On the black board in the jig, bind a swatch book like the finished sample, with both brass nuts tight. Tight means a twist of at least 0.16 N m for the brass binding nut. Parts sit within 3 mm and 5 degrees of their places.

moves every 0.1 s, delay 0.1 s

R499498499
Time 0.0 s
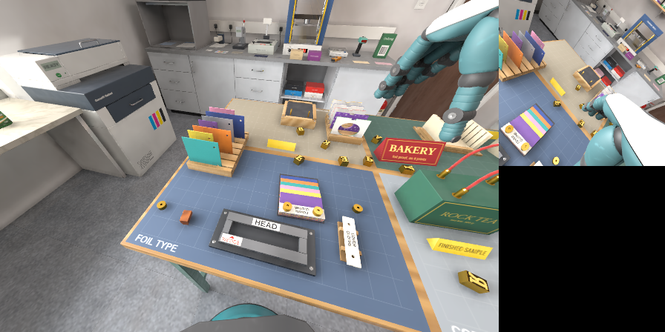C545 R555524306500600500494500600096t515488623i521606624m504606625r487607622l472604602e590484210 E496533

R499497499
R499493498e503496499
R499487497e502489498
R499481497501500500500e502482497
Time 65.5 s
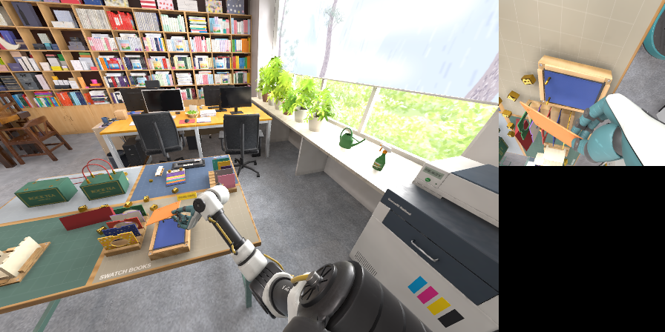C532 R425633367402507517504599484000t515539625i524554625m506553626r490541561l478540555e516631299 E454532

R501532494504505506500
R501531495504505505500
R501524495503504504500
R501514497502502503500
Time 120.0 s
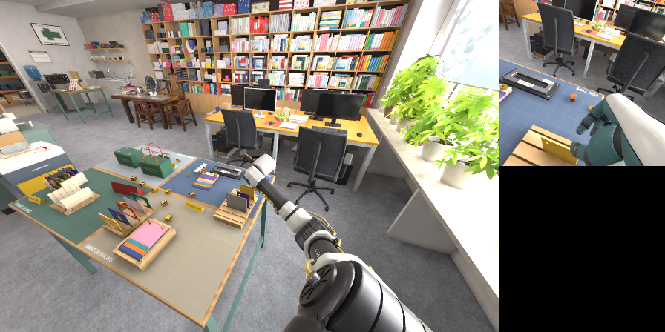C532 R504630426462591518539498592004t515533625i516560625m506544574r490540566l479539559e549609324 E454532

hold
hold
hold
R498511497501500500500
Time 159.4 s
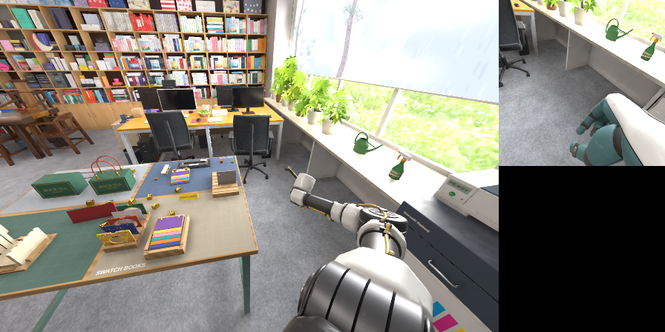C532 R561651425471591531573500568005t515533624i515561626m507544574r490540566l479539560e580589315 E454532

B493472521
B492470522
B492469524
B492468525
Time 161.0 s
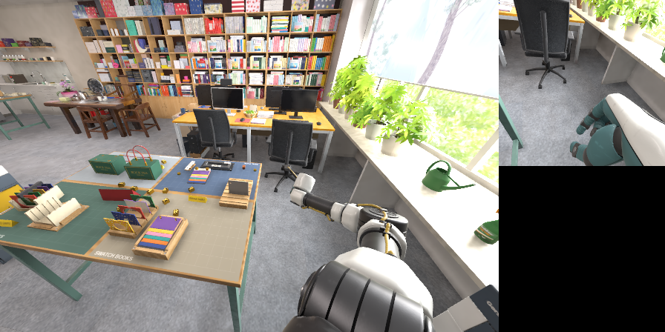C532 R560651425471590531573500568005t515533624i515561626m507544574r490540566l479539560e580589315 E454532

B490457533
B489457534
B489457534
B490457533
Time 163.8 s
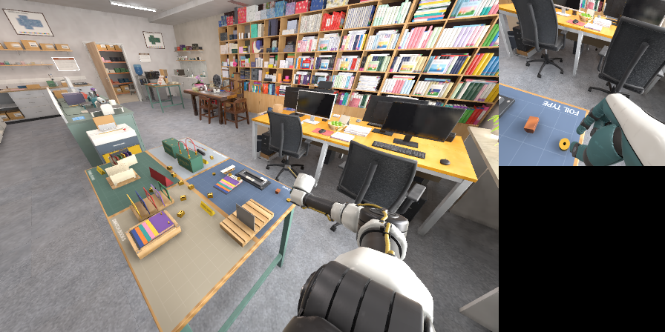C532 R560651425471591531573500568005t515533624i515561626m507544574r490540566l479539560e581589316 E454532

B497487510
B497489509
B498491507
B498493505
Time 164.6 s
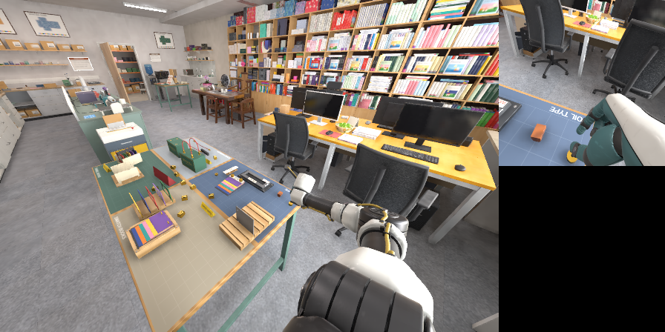C532 R560651425471590531573500568005t515533624i515561626m507544574r490540566l479539560e581589317 E454532

B500494500
B500490500
B500486500
B500483500
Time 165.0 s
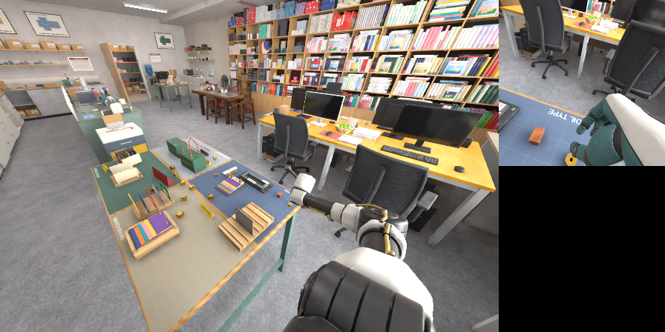C532 R561651425471591531573500568005t515533624i515561626m507544574r490540566l479539560e581589317 E454532

B500479500
B501475499
B501472499
B500469500
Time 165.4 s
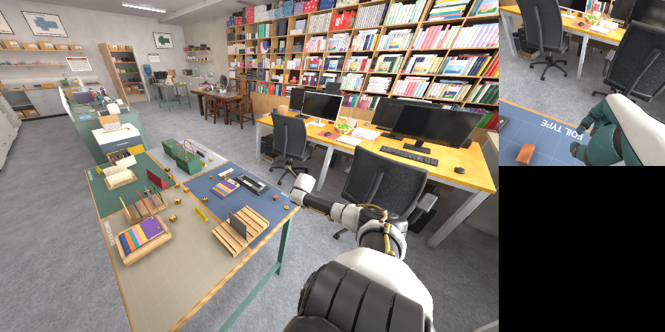C532 R561651425471590531573500568005t515533624i515561626m507544574r490540566l479539560e580589316 E454532

B500466500
B500464500
B500462500
B500459500
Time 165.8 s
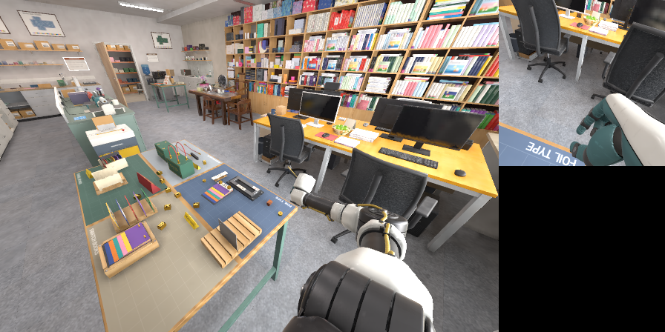C532 R561651425471590531573500568005t515533624i515561626m507544574r490540566l479539560e581589317 E454532

B501457500
B501455500
B501454500
B500453500
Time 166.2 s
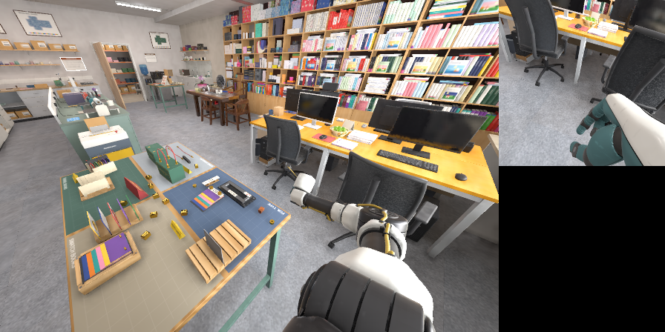C532 R561651425471591531573500568005t515533624i515561626m507544574r490540566l479539560e579589315 E454532

B500453500
B500452499
R500498498 B501452499
B501452500
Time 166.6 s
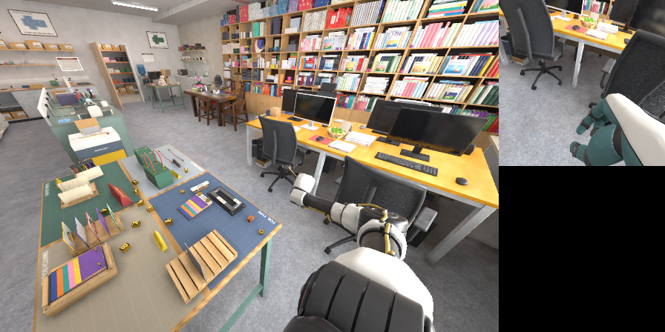C532 R560651425471590531573500568005t515533624i515561626m507544574r490540566l479539560e579589315 E454532

B500454500
B500454500
B500455500
B500457500
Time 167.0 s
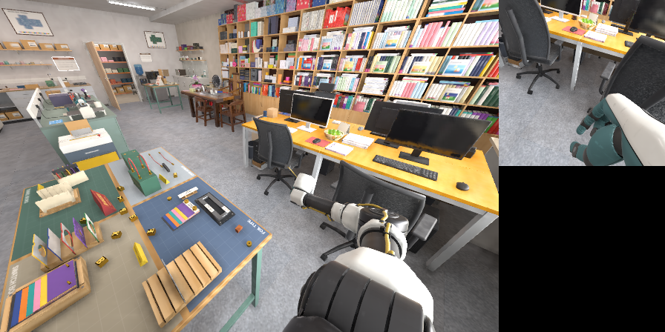C532 R560651425471590531573500568005t515533624i515561626m507544574r490540566l479539560e581589316 E454532

B501458500
B501460500
B500463500
B500466500
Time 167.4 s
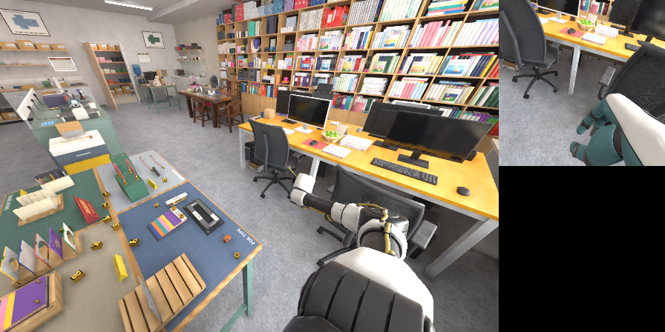C532 R560651425471591531573500568005t515533624i515561626m507544574r490540566l479539560e579589315 E454532

B500468500
B500471499
B500474500
B501478500
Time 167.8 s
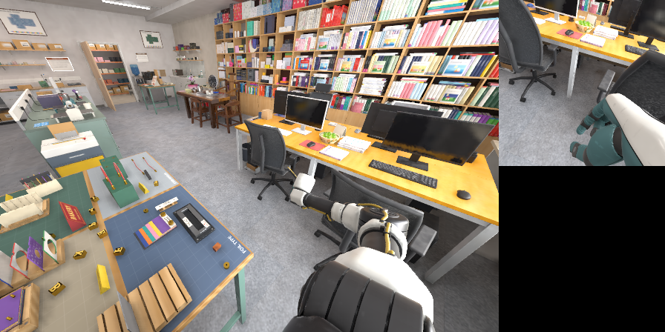C532 R560651425471591531573500568005t515533624i515561626m507544574r490540566l479539560e580589315 E454532

B501482500
B500485500
B500489500
B500493500
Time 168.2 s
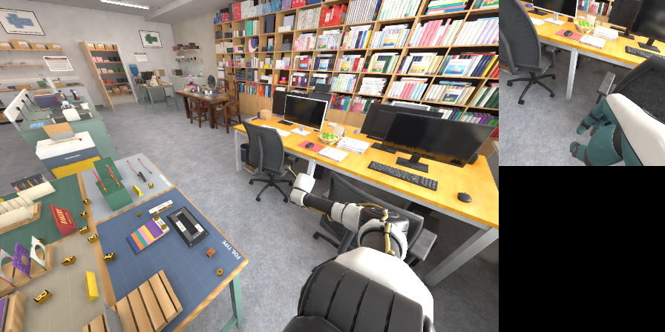C532 R560651425471591531573500568005t515533624i515561626m507544574r490540566l479539560e581588316 E454532

B500496500
B500498501
B499498503
B497496507
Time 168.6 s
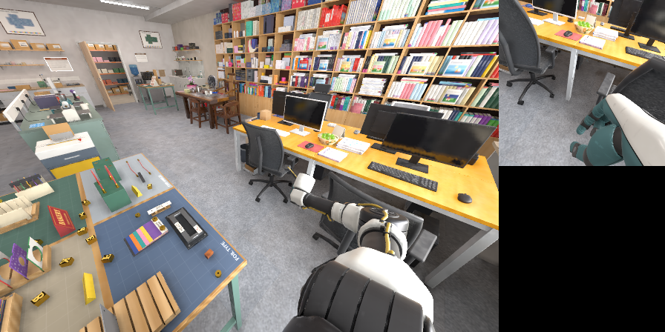C532 R560651425471591531573500568005t515533624i515561626m507544574r490540566l479539560e581589317 E454532

B496493511
B495491514
B494489517
B493487521
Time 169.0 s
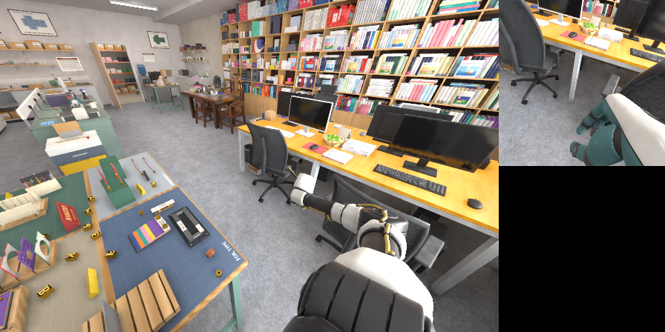C532 R561651425471590531573500568005t515533624i515561626m507544574r490540566l479539560e581589317 E454532

B492485524
B491483527
B490481530
B489480533
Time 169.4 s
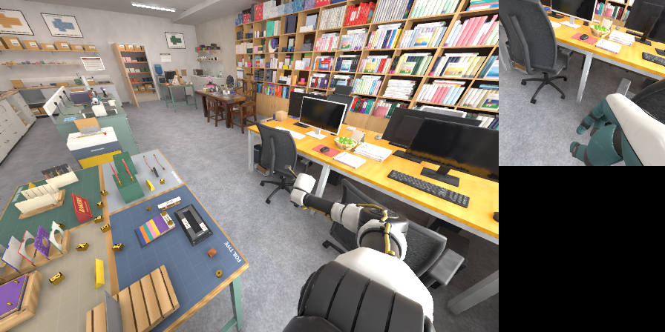C532 R561651425471590531573500568005t515533624i515561626m507544574r490540566l479539560e581589316 E454532

B488478535
B488476538
B487474541
B486472543
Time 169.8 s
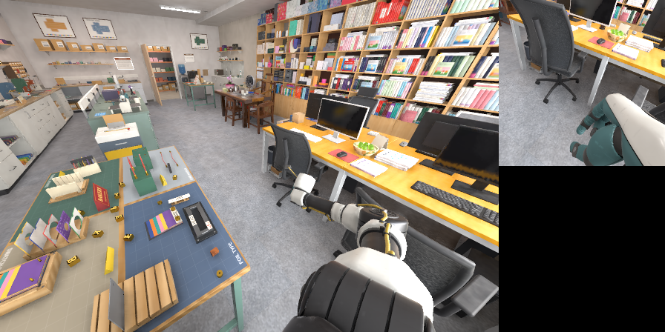C532 R561651425471590531573500568005t515533624i515561626m507544574r490540566l479539560e581589315 E454532

B485471546
B485470548
B484469549
B484467551
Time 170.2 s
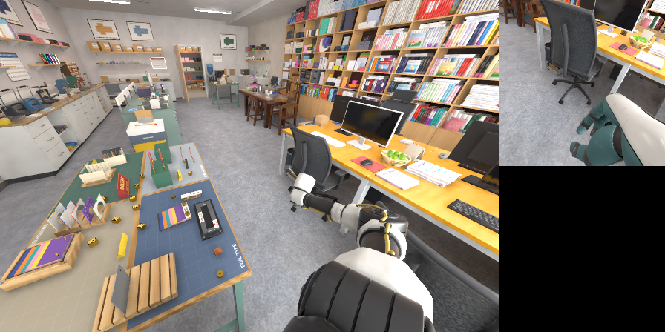C532 R561651425471590531573500568005t515533624i515561626m507544574r490540566l479539560e581589317 E454532

B483466553
B483465555
B482465556
B482464557
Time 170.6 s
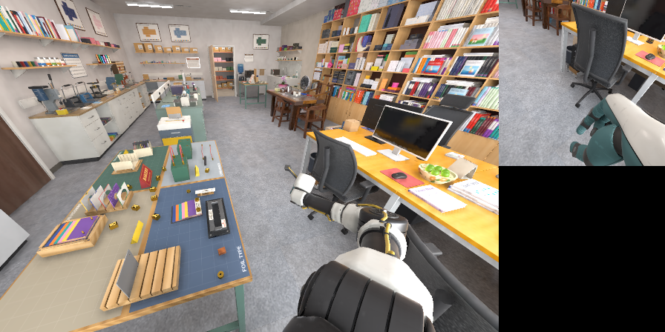C532 R561651425471590531573500568005t515533624i515561626m507544574r490540566l479539560e581589317 E454532

B482463557
B482462558
B481463558
B481462560
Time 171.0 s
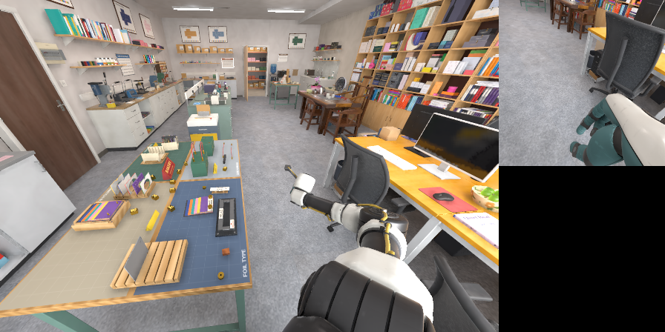C532 R560651425471590531573500568005t515533624i515561626m507544574r490540566l479539560e580589314 E454532

B481462560
B481462559
B482463559
B482463559
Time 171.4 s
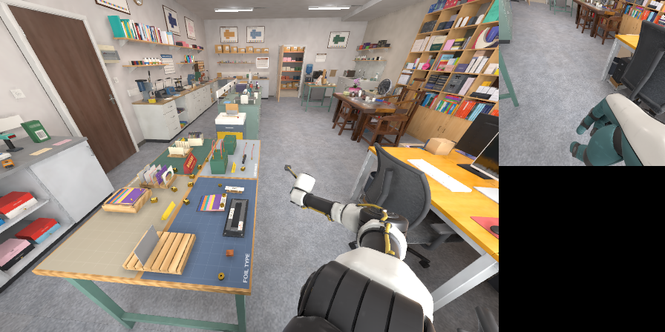C532 R560651425471590531573500568005t515533624i515561626m507544574r490540566l479539560e581589317 E454532

B482463558
B482464556
B482464555
B483466554
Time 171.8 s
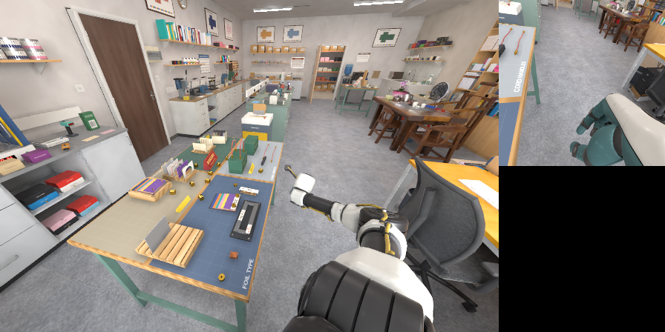C532 R560651425471590531573500568005t515533624i515561626m507544574r490540566l479539560e581589314 E454532

B483467553
B484468551
B485469548
B485470547
